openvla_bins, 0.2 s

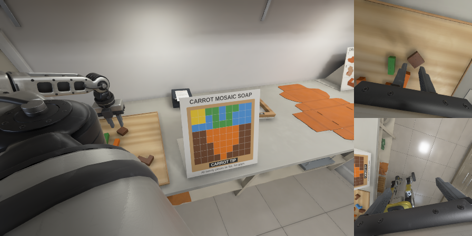R 413 114 25, 0 74 67, 66 50 -56, 110. L -280 29 594, 2 74 67, 98 -13 12, 30. Base. Head 49 42. Camera 495, 0 -74 -67

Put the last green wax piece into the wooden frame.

128 128 128 128 128 128 255 128 128 128 128 128 128 70 108 128 140 128 128
